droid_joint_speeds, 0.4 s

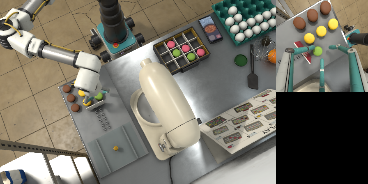R joints 119 55 -109 101 110 -95 -74, 555 -324 55, -17 1 -98, -47 88 9, 57, tips 0 -35 199, 30 18 199, -30 18 199. Torso joints 284. Base. Camera 966 -275 1189, -26 11 -96, 48 87 -3

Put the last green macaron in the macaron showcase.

[-0.04, 0.01, -0.01, 0.01, -0.03, 0.03, 0.00, 0.67, 0.000, 0.000, 0.000, 0.000, 0.000, 0.000, 0.000, 0.000, 0.000, 0.000, 0.000, 0.000, 0.000]
